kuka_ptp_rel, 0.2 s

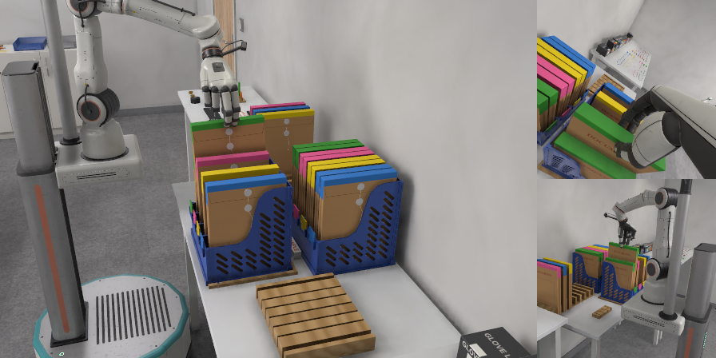R joints 27 -5 112 -58 69 62, 456 -325 436, 3 -1 -100, -1 -100 1, 25, tips 22 43 177, 34 89 178, 10 88 178, -14 61 80, -31 59 72. Torso joints 593. Base. Camera 111 -1868 958, 27 87 -42, 96 -30 0

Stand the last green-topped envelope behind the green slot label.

PTP_REL {A1 0.25, A2 1.06, A3 3.64, A4 -0.50, A5 -4.56, A6 4.88}
GRIP(9.8)
